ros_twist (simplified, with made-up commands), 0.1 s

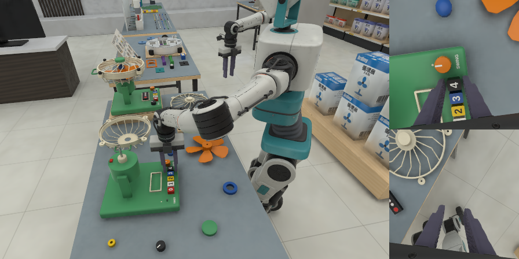R 352 -285 211, 0 0 -100, -55 -83 0, 38. L 391 392 52, 0 0 -100, -87 -49 0, 34. Base. Camera 4 982 756, 34 -74 -59, -92 -40 -2

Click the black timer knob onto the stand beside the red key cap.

right_twist: {linear: {x: 0.000, y: 0.000, z: 0.000}, angular: {x: 0.00, y: 0.00, z: 0.00}}
right_gripper: {position: 0.038}
left_twist: {linear: {x: -0.008, y: -0.008, z: 0.062}, angular: {x: 0.00, y: 0.00, z: 0.00}}
left_gripper: {position: 0.040}
cmd_vel: {linear: {x: 0.000, y: 0.000}, angular: {z: 0.00}}
